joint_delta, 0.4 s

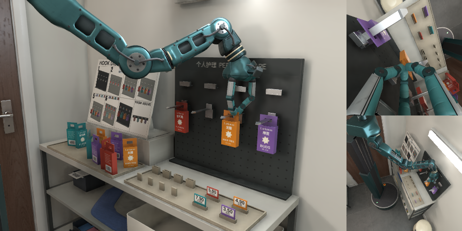R joints 0 45 72 -15 -83 -160, 649 -30 254, -6 -2 -100, -92 39 5, 0, tips 0 -7 152, 10 6 153, -7 4 152. Torso joints 840. Base. Camera 265 -838 427, 22 95 -21, 97 -23 0

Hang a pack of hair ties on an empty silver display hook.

R500500499500500500504t500497500i502502501m498501500
